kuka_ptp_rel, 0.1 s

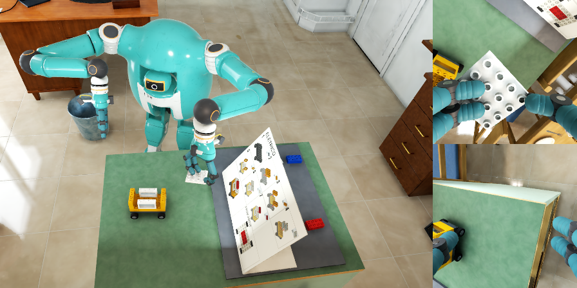R joints 81 62 -50 136 -110 92 57, 417 -125 1019, 45 13 -88, -75 -48 -45, 99, tips 0 -59 146, 12 58 147, -12 58 147. L joints 100 66 -61 76 -94 96 84, 603 311 1123, 28 4 -96, 58 79 20, 36, tips 0 27 129, 12 -26 131, -12 -26 130. Torso joints 468. Base. Camera 1182 430 1964, -65 -9 -75, -22 97 8

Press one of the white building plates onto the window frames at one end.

R: GRIP(99.8)
L: PTP_REL {A1 -0.36, A2 -3.28, A3 -0.71, A4 -2.79, A5 0.68, A6 0.58, A7 1.70}
L: GRIP(22.0)
